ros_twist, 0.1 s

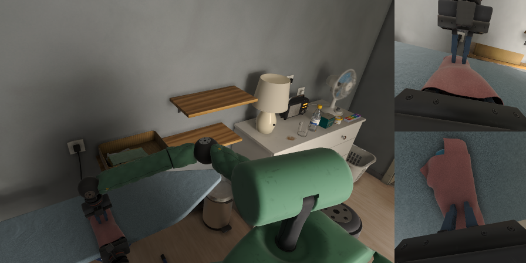R 727 296 21, 1 -10 -100, 0 -100 10, 19. L 662 288 -2, 100 0 0, 0 -100 0, 56. Base. Camera -119 344 975, 72 -45 -53, -50 -86 4

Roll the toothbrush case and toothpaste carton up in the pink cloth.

right_twist: {linear: {x: 0.004, y: 0.000, z: -0.010}, angular: {x: 0.00, y: 0.00, z: 0.00}}
right_gripper: {position: 0.019}
left_twist: {linear: {x: -0.022, y: 0.005, z: 0.001}, angular: {x: 0.00, y: 0.00, z: 0.00}}
left_gripper: {position: 0.052}
cmd_vel: {linear: {x: 0.000, y: 0.000}, angular: {z: 0.00}}
